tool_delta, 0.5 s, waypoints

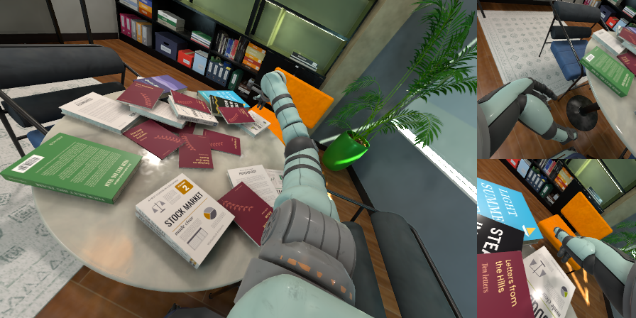R 220 346 730, -3 100 4, 37 -3 93, 0, tips 54 81 67, 19 68 88, 4 70 93. L -293 319 -24, 71 55 43, 70 -50 -51, 41, tips 13 -3 104, 13 -76 105, 5 -36 62. Base. Head -61 33. Camera 1151, 24 66 71, 94 -35 0

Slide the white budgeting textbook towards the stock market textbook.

R481540509499494512500t500500500i500500500m500500500 L500500500500500500500t500500500i501499500m500500501 B500500500 E500500
